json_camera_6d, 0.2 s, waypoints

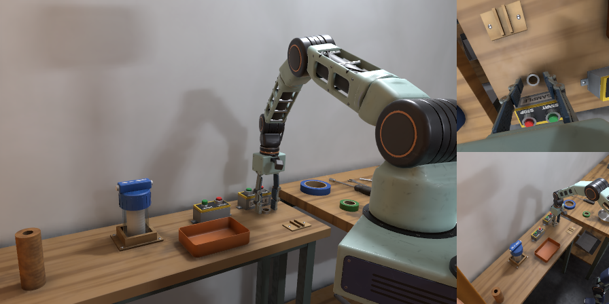R 129 181 1253, -3 97 25, -85 10 -51, 54. Camera 505, 3 -97 -24
{"arm": {"position": [0.129, 0.181, 1.253], "rotation": [0.519, 0.223, -0.825, -0.854, 0.105, -0.509], "gripper": 0.054}}

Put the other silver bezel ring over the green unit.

{"arm": {"position": [0.129, 0.181, 1.253], "rotation": [0.519, 0.224, -0.825, -0.855, 0.104, -0.509], "gripper": 0.021}}
